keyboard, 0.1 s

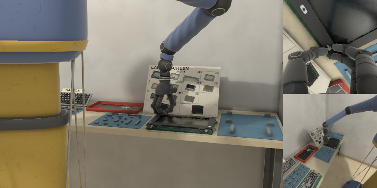R 123 428 1749, -1 100 0, -78 0 -62, 10, tips 0 -17 159, 15 16 160, -15 16 160. Base. Camera 442, 0 18 98, 100 0 0

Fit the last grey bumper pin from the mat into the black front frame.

> x8 thumb 0 2 0 index 0 -2 0 middle 0 -2 0
